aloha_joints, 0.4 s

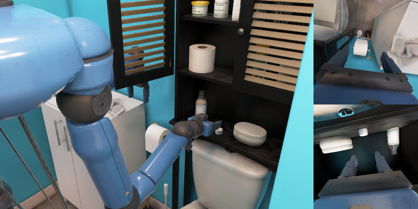R joints -1 6 105 -1 -36 1, 680 -203 989, 96 2 -26, -2 100 0, 54. L joints 0 48 65 0 -113 0, 683 216 978, 0 0 -100, 0 100 0, 94. Torso joints 663. Camera -233 -682 1576, 68 58 -45, 64 -77 -2
[0.000, 0.843, 1.126, 0.000, -1.968, 0.001, 1.00, -0.024, 0.104, 1.831, -0.013, -0.631, 0.011, 0.57, 0.663]

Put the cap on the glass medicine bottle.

[0.001, 0.849, 1.142, 0.000, -1.991, 0.000, 1.00, -0.022, 0.110, 1.852, -0.010, -0.657, 0.008, 0.57, 0.629]
